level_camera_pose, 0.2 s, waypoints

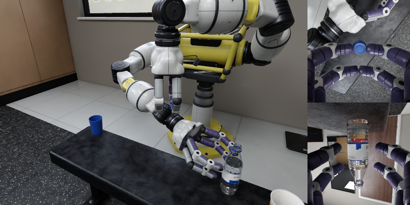R 262 525 562, 64 26 -72, 74 0 67, 84, tips 29 -55 234, 29 55 234, -29 55 234, -29 -55 234. L 44 331 646, 0 100 0, 1 0 -100, 26, tips 29 27 211, 29 -24 211, -29 -13 206, -29 12 207. Camera 1070, 0 43 90, 100 1 0
R565631391564526428574500567084t500500500i500500500m500500500r500500500 L511583412500600500501500400026t500500500i500500500m500500500r500500500

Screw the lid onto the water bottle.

R569632386563526427576500565085t500499500i500500501m500500501r500500501 L511583412500600499501500400011t500493497i500511495
